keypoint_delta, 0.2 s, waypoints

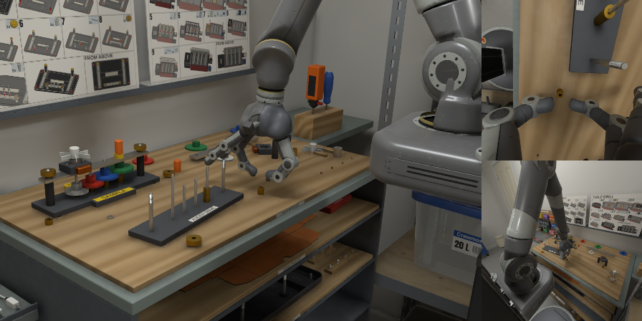R 62 440 1203, -6 100 4, -85 -7 52, 23, tips 0 -24 158, 30 125 157, 0 22 160, -30 125 157. Base. Camera 1375, 1 32 95, 100 -4 0

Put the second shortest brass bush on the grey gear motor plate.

R499526500496499503504500498t500500500r500500500 B500500501
